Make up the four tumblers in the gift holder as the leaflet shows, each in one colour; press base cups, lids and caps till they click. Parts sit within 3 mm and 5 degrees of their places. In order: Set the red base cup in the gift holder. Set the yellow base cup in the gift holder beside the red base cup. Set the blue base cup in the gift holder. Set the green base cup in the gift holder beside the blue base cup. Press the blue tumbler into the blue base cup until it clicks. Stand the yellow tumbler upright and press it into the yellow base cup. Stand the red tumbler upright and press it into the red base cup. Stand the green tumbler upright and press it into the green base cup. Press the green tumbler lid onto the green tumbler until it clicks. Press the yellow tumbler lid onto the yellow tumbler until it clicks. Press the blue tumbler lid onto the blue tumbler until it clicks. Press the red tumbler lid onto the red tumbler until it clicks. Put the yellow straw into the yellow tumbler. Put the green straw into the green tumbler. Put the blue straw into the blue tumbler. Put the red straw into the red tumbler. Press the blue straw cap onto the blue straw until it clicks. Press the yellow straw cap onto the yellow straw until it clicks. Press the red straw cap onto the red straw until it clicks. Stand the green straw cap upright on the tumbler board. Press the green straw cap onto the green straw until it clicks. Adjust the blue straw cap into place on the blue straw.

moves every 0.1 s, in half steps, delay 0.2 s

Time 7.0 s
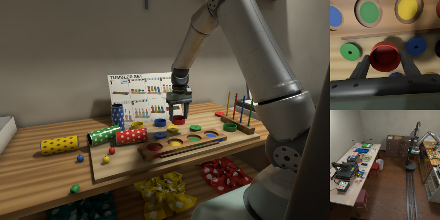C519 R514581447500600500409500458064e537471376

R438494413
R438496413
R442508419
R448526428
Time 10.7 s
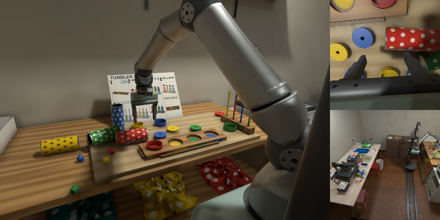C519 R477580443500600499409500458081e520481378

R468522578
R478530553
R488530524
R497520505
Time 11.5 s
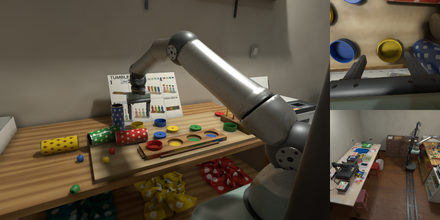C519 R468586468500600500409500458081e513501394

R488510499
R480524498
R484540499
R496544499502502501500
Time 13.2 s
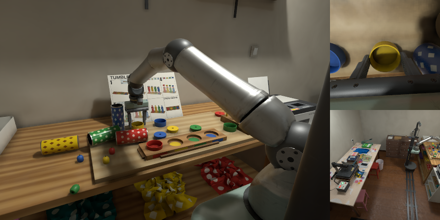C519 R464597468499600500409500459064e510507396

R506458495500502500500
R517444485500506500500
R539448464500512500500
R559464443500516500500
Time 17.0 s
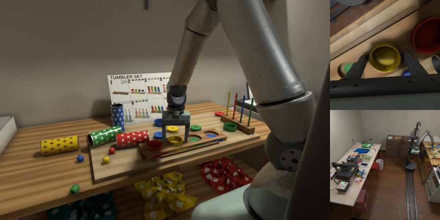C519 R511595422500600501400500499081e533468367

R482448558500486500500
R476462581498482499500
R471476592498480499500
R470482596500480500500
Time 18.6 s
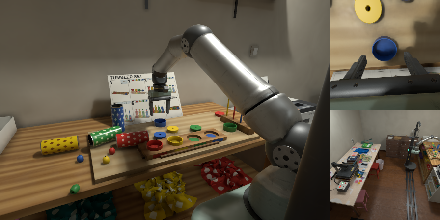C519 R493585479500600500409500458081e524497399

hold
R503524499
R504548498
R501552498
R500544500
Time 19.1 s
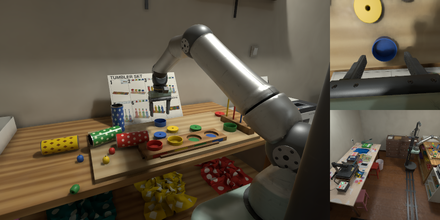C519 R494588478500600500409500458081e524497400

R500526500
hold
hold
hold
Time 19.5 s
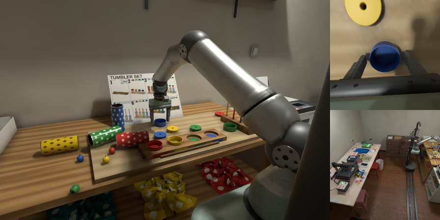C519 R494597478500600500409500459081e523500401

R500500500500500500480
R500500500
hold
hold
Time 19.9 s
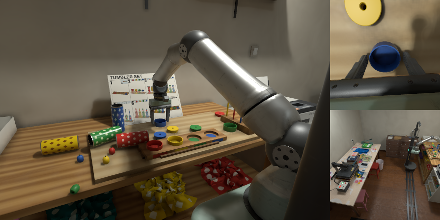C519 R494597478500600500409500459076e523500401

R500498500
R500490500
R503476499
R512454494
R527440485
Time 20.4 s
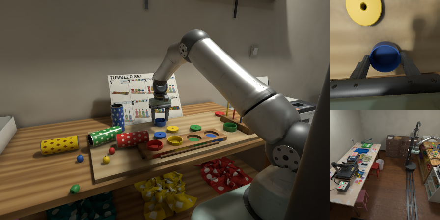C519 R494596478500600500409500459064e523500401

R554450467
R578466454
R589478449
R590486448
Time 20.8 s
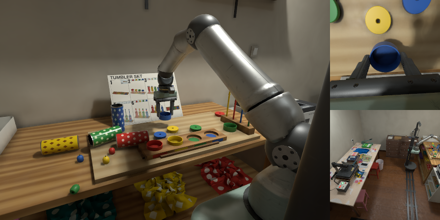C519 R503585473500600500409500458064e528490396

R590490448
R592490447
R591492446
R590492448
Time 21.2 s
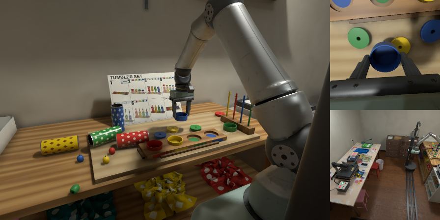C519 R523581461500600501409500459064e538477387

R590492448
R590498448
R581514454
R565530462
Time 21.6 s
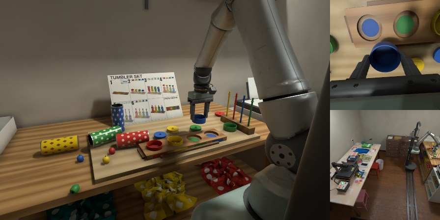C519 R543580449500600500409500458064e548468378

R536534479
R512526494500498500500
R500516500
hold
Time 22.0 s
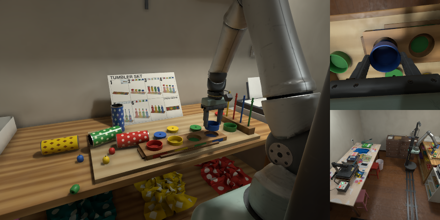C519 R554586443500600500409500458064e554466376

hold
hold
R498512499
R498524496
R498530499e484512516
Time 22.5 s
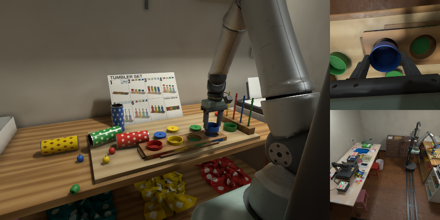C519 R554587443500600500409500458064e554466377

R500528500e486512517
R498522499e493508514
R501514498e499506509
R500508500e499504504
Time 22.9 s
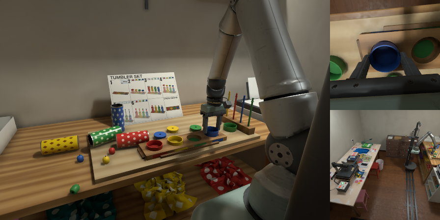C519 R554593442500600500409500458064e551469380

Re501502503
hold
hold
R500502500500500500517
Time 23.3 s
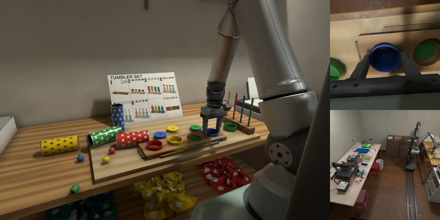C519 R554595442500600500409500458064e551469381

hold
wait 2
R500498500
R500490500
R500478500500504500500
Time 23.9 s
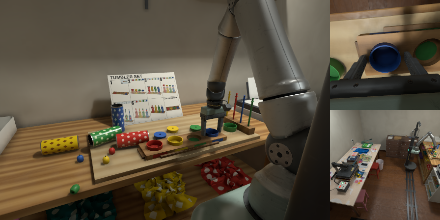C519 R554595442500600500409500458081e551469381

R505464506503516499500
R514456512506530502500
R525460520508542503500
R536468529510548502500
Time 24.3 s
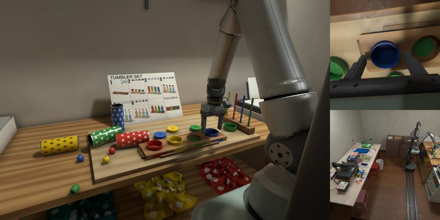C519 R554590443500600501407500463081e552468378

R539476535510550502500
R542480534510550500500
R544484535508550498500
R544486535511550498500
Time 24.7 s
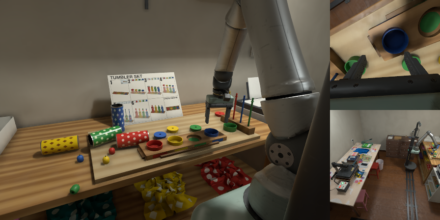C519 R561583449500600508400500497081e553466375

R547490535511550498500
R547490535509548497500
R547494535509548494500
R545498534509548494500
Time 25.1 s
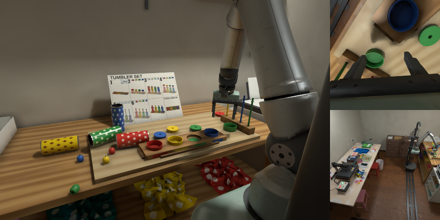C519 R572580456505599515406500535081e552467377

R538512529509546494500
R531526522506540495500
R516530511503522495500
R507524505
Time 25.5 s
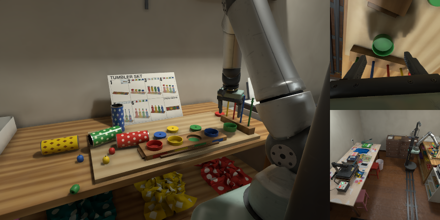C519 R581580464515597518426500567081e547472383

R500514500
R498504499500500500500
R500500500
hold
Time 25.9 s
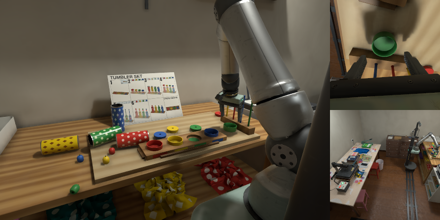C519 R584585465519597517433500574081e544475387

hold
hold
R501524498
R501548498502498501500
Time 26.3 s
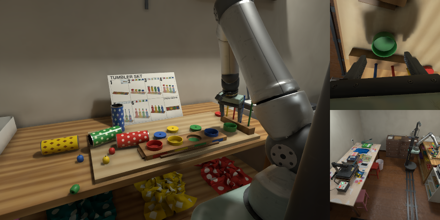C519 R584585465519597517433500574081e544475387

R500554500
R501544498
R500526500
hold
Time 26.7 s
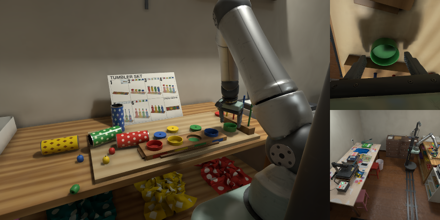C519 R584595465519597518432500573081e545478391

hold
R498500499500500500480
hold
R500500500
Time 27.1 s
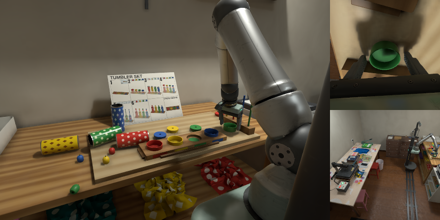C519 R584597465519597518432499573079e545479393

hold
R500498500
R500488500
R500474500500498500500
R495458497500488500500
R491444492500476500500
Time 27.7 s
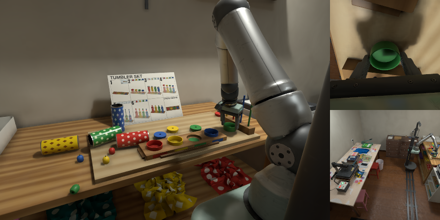C519 R584596465519597518432499573064e545479392

R481446475498462499500
R470454462498452499500
R463460455500448500500
R463466452499448502500
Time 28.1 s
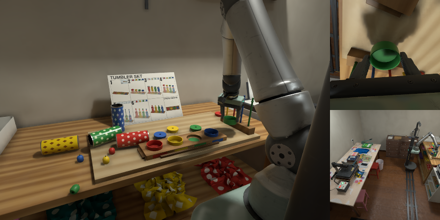C519 R581585462515597521420500560064e549471384

R470476460499458502500
R478484472500470500500
R487492486
R496498495500496500500
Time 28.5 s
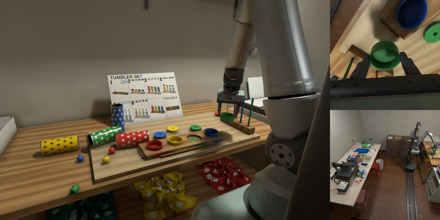C519 R574577452507597525404500526064e556463370

R500500500
hold
B500501500
B500508500
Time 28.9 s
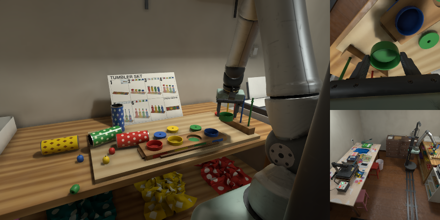C519 R572576451505597526402500520064e557462367

B500521500
B500536500
B500548500
B500555500
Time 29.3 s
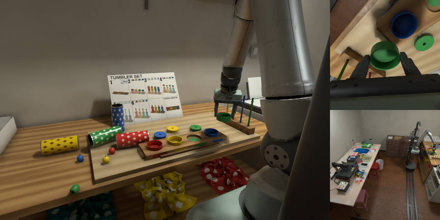C519 R567576448505597525402500520064e554462365

R500500500 B500557500
B500554500
B500547500
B500536500
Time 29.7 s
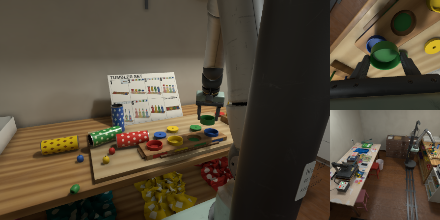C519 R547576439505597526402500520064e533462356

B500522500
B500508500
hold
hold
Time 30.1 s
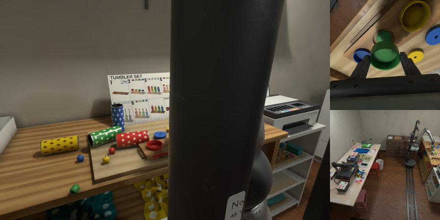C519 R532576432505597526402500520064e517462349

hold
hold
R500504500
R500526500
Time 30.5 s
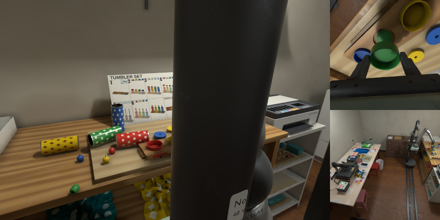C519 R532576432505597526402500520064e518462349

R501546498
R500548500
R500534500
R500518500
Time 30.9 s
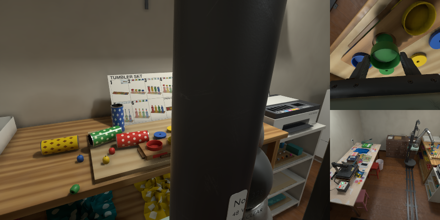C519 R532583432505597525402500520064e517463353

R500506500
hold
hold
R500512500
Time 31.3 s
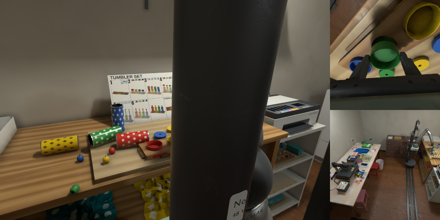C519 R532587432505597526402500520064e517465356

R500526500
R500530500
R501528498
R500524500
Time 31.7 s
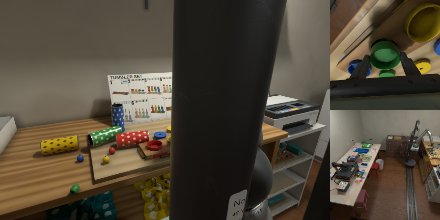C519 R532590432505597525402500520064e516466358

R500516500
R500508500
hold
hold
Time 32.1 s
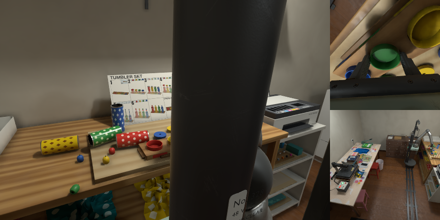C519 R532595432505597526402500520064e517468362

R500504500498500499517
hold
hold
hold
R500494500
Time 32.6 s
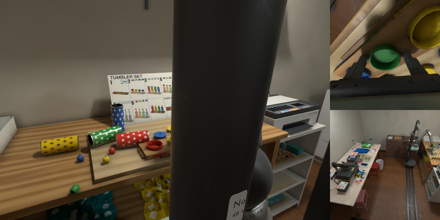C519 R532595432505597525402500520081e517468362

R500482500
R487462505500496500500
R463442511497490501500
R440436517494484501500
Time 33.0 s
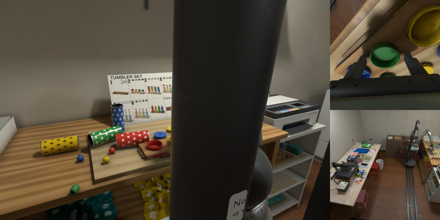C519 R532592432505597525402500520081e516467361

R419444522493482500500
R406456527491482499500
R402464529490482500500
R403466528492482502500
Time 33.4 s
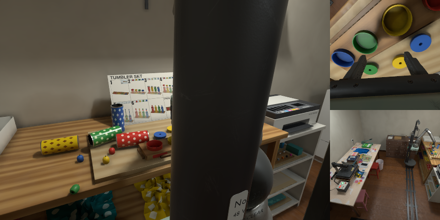C519 R517579437502598521400500508081e513465354

R401466527493482500500
R400466528493480500500
R402466529493480500500
R405466529493482500500
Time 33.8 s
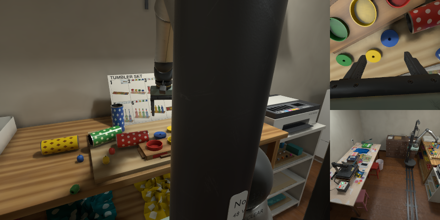C519 R495571443500599515400501493081e506467356

R403466528493482500500
R402466529493482500500
R402466529493482500500
R403468528492480497500
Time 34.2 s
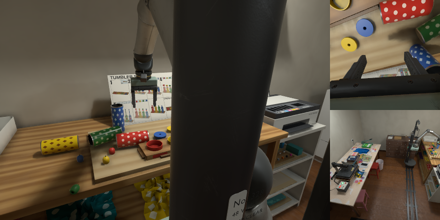C519 R474564449499600509402500479081e499472362

R403470528492480497500
R406482527494482498500
R414502526494484498500
R438516520496488499500
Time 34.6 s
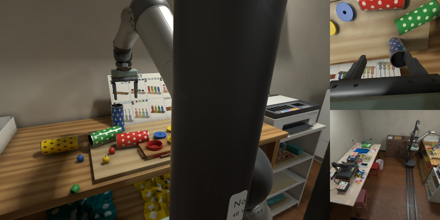C519 R452557456500600503406501465081e490483371

R473524511
R496520502
hold
hold
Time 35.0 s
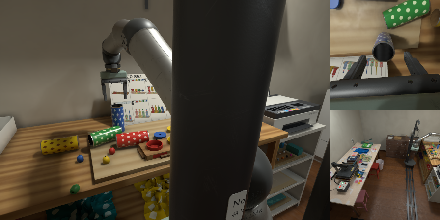C519 R442560459501600500409500459081e483495379

hold
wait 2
R502500501
hold
hold
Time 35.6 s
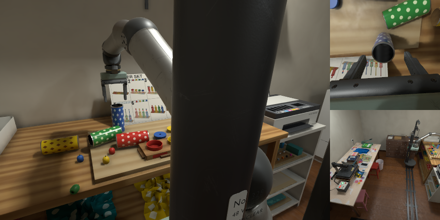C519 R441561459500600500409500459081e483495379

hold
R502516504500498500494
R504534505
R503548502
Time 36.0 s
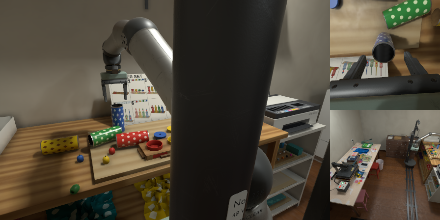C519 R442561459500600500409500458080e483495379

R502550501
R500544500
R500532500
R500516500
